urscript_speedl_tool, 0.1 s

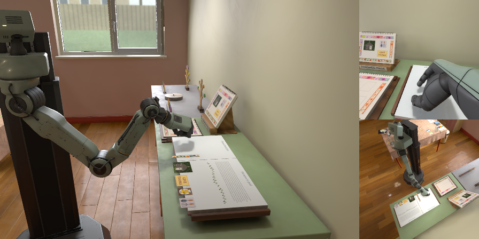R 24 495 1178, 10 83 56, 99 -8 -6, 16, tips 20 32 148, 20 81 150, 8 52 90, -14 48 79. Base. Camera 559, 0 34 94, 100 -1 0

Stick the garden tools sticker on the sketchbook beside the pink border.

speedl(in_tool([-0.190, -0.023, -0.137, -0.27, 0.04, -0.39]), a=5)
rq_move(220)
set_thumb([0.000, 0.000, 0.000])
set_index([0.000, 0.000, 0.000])
set_middle([0.000, 0.000, 0.000])
set_ring([0.000, 0.000, 0.000])
set_base([0.000, 0.000, 0.00])
